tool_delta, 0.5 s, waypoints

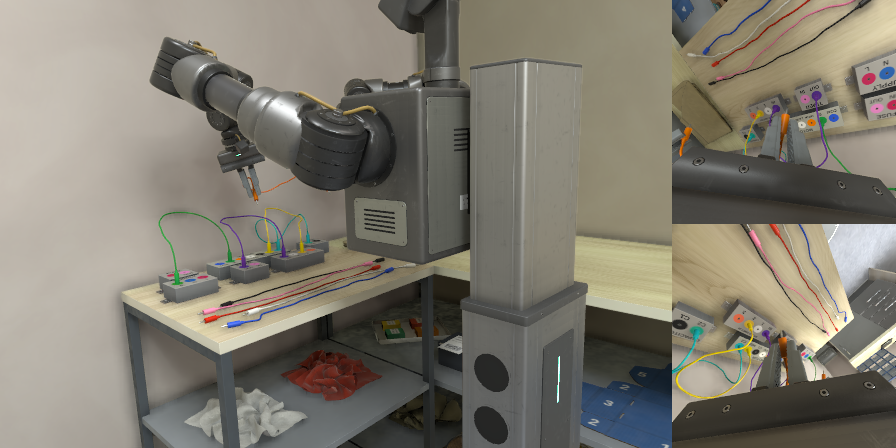R -32 138 1427, -31 87 -39, 25 -32 -91, 10. L -220 138 1290, 22 96 20, -97 24 -8, 10. Base. Camera 380, -1 18 98, 100 5 0

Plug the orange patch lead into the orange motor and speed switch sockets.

R480449522516470502490 L426551528474464472490 B500500500
